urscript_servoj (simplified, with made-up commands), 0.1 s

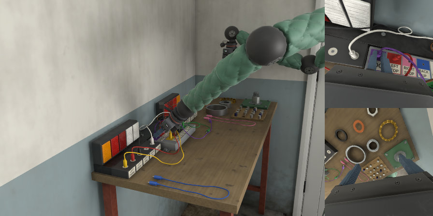R joints 50 5 -36 79 34 -116 39, 887 5 256, 0 0 -100, 0 -100 0, 110. L joints 55 76 -91 88 20 -31 86, 756 745 56, 66 27 -70, 39 -92 1, 12. Torso joints 901. Camera -274 1626 604, 71 -64 -30, -67 -74 -3
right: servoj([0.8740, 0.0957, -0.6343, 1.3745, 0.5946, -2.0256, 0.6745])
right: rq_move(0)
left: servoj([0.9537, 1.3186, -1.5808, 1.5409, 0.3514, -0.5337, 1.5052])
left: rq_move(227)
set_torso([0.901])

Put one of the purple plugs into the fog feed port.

right: servoj([0.8743, 0.0953, -0.6345, 1.3734, 0.5946, -2.0255, 0.6743])
left: servoj([0.9526, 1.3179, -1.5809, 1.5400, 0.3519, -0.5323, 1.5058])
left: rq_move(190)
